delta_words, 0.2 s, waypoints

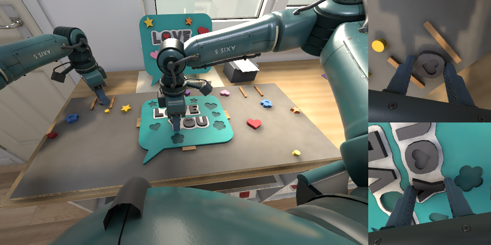R -27 350 321, 0 100 0, 13 0 -99, 43. L -315 357 448, 0 100 0, -67 0 74, 44. Base. Head -16 48. Camera 390, 0 74 67, 100 0 0

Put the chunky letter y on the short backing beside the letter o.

R right 0 open 1 L right 0 cw 1 close 11 B499500500 E504495
